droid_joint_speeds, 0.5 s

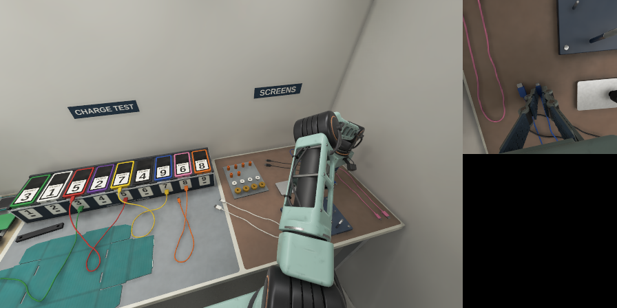R joints 29 68 -39 62 41 63 102, 463 -477 20, 0 0 -100, -18 98 0, 11. Torso joints 374. Base. Camera 2 114 698, 73 -19 -65, -25 -97 0

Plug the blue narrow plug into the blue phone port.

[-0.02, -0.11, -0.04, -0.04, -0.06, 0.14, 0.05, 1.00, 0.000, 0.000, 0.000, 0.000]
